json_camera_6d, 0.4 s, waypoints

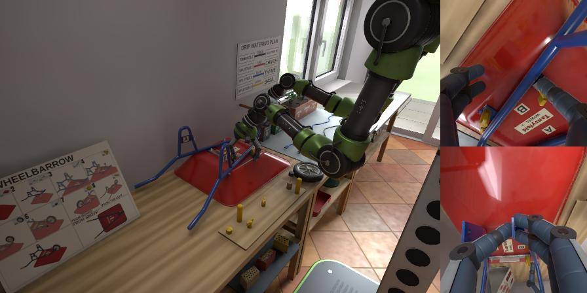R 199 -102 1346, -25 95 20, 75 32 -58, 0, tips 0 -7 144, 12 7 146, -12 6 146. L 98 40 1164, -1 88 48, -100 -4 6, 64, tips 0 39 145, 12 -43 147, -12 -43 147. Base. Camera 730, 1 -88 -48
{"right": {"position": [0.199, -0.102, 1.346], "rotation": [0.612, -0.002, 0.791, 0.749, 0.323, -0.578], "gripper": 0.000, "thumb": [0.000, -0.007, 0.144], "index": [0.012, 0.007, 0.146], "middle": [-0.012, 0.006, 0.146]}, "left": {"position": [0.098, 0.040, 1.164], "rotation": [-0.071, 0.479, -0.875, -0.997, -0.044, 0.057], "gripper": 0.064, "thumb": [0.000, 0.039, 0.145], "index": [0.012, -0.043, 0.147], "middle": [-0.012, -0.043, 0.147]}, "base": [0.000, 0.000, 0.000]}

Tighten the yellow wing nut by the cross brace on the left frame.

{"right": {"position": [0.199, -0.102, 1.346], "rotation": [0.611, -0.002, 0.792, 0.750, 0.324, -0.577], "gripper": 0.000, "thumb": [0.000, 0.020, 0.128], "index": [0.012, -0.018, 0.131], "middle": [-0.012, -0.017, 0.132]}, "left": {"position": [0.079, 0.036, 1.173], "rotation": [-0.067, 0.478, -0.876, -0.998, -0.042, 0.053], "gripper": 0.072, "thumb": [0.000, 0.046, 0.146], "index": [0.012, -0.044, 0.147], "middle": [-0.012, -0.042, 0.147]}, "base": [0.000, 0.000, 0.000]}
